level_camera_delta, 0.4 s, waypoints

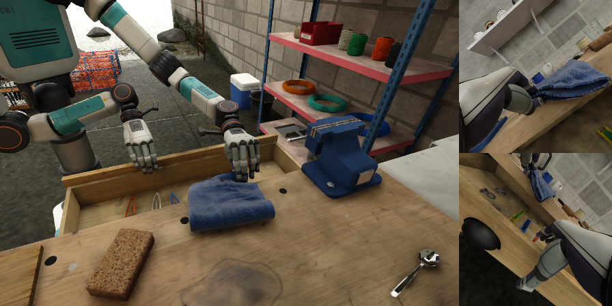R -244 470 608, 10 98 -19, 47 -21 -86, 93, tips 15 -10 122, 21 103 119, 4 105 123, -13 106 120, -28 102 98. L 35 390 449, 17 71 -69, -17 71 69, 3, tips 21 -43 123, 22 -62 123, 10 -59 125, -13 -49 119, -28 -51 106. Camera 566, 1 58 82, 100 -2 0

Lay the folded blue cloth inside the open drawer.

R508445488490492492499t500501500i500500500m500500500r500500500l499500500 L500500500500500500497t501460473i497527490m495518491r500500500l500499500
